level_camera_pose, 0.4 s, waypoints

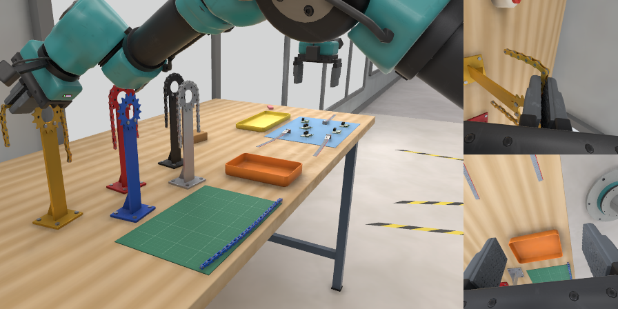R 232 151 1101, 0 100 1, 84 1 -54, 94. L -349 131 653, -75 64 17, -56 -75 36, 5. Camera 377, 0 32 95, 100 -1 0
R558538525500600501584501446094 L413533413425564517444425536005

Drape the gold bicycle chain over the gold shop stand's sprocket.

L413533413425564517444425536000
